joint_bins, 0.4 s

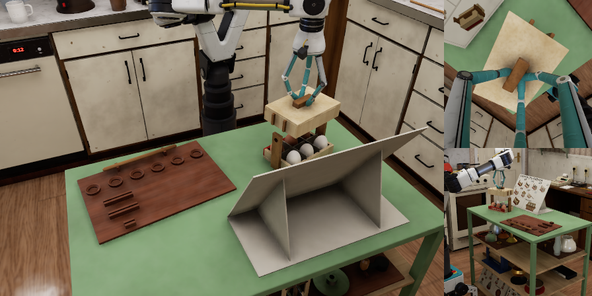R joints 120 21 -105 74 -68 91 39, 606 -20 198, 0 -1 -100, -98 -19 0, 16, tips 0 -21 199, 5 10 196, -4 10 195. Torso joints 253. Base. Camera 1343 -627 737, -72 34 -60, 45 89 -3

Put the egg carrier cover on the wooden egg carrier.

128 128 128 128 128 127 129 20 128 128 128 129 127 128 128 127 128 128 128 128 128
